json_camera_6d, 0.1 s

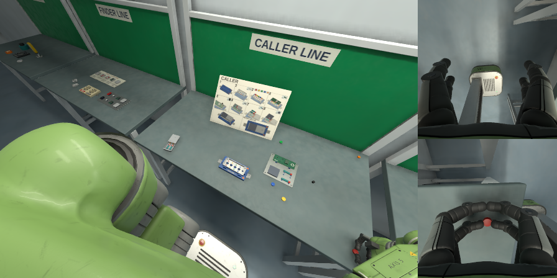R 588 450 576, 5 64 76, -53 67 -53, 0, tips 18 -8 131, 18 6 131, -18 14 131, -18 -14 131. L -493 196 665, 0 63 78, 61 -62 50, 126, tips 18 74 147, 18 -74 147, -18 -74 147, -18 74 147. Base. Camera 738, 0 -62 -78
{"right": {"position": [0.588, 0.450, 0.576], "rotation": [0.849, 0.378, -0.370, -0.527, 0.667, -0.527], "gripper": 0.000, "thumb": [0.018, -0.008, 0.131], "index": [0.018, 0.006, 0.131], "middle": [-0.018, 0.014, 0.131], "ring": [-0.018, -0.014, 0.131]}, "left": {"position": [-0.493, 0.196, 0.665], "rotation": [-0.793, -0.475, 0.381, 0.609, -0.620, 0.496], "gripper": 0.126, "thumb": [0.018, 0.074, 0.147], "index": [0.018, -0.074, 0.147], "middle": [-0.018, -0.074, 0.147], "ring": [-0.018, 0.074, 0.147]}, "base": [0.000, 0.000, 0.000]}

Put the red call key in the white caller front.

{"right": {"position": [0.587, 0.441, 0.565], "rotation": [0.849, 0.378, -0.371, -0.527, 0.667, -0.527], "gripper": 0.000, "thumb": [0.018, -0.006, 0.129], "index": [0.018, 0.002, 0.129], "middle": [-0.018, 0.009, 0.129], "ring": [-0.018, -0.010, 0.129]}, "left": {"position": [-0.493, 0.196, 0.665], "rotation": [-0.793, -0.475, 0.381, 0.609, -0.620, 0.495], "gripper": 0.126, "thumb": [0.018, 0.074, 0.147], "index": [0.018, -0.074, 0.147], "middle": [-0.018, -0.074, 0.147], "ring": [-0.018, 0.074, 0.147]}, "base": [0.000, 0.000, 0.000]}
